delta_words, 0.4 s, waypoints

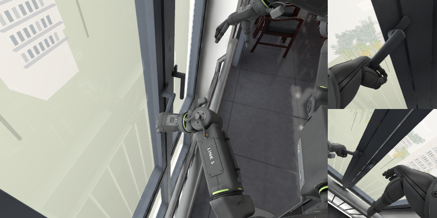R 218 340 608, 0 100 0, -93 0 36, 81, tips 13 -10 103, 18 89 104, 3 90 105, -11 90 102, -24 88 86. L -7 568 451, -15 90 42, 97 23 -13, 0, tips 14 -40 102, 18 -48 106, 4 -39 104, -11 -44 102, -23 -50 91. Camera 1957, -2 74 68, 100 2 0

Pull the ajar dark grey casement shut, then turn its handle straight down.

R right 0 tipaway 0 L right 15 down 25 away 38 tipaway 18 ccw 1 tipright 8 open 1t499503500i500502500m500498501r501501500l500499500
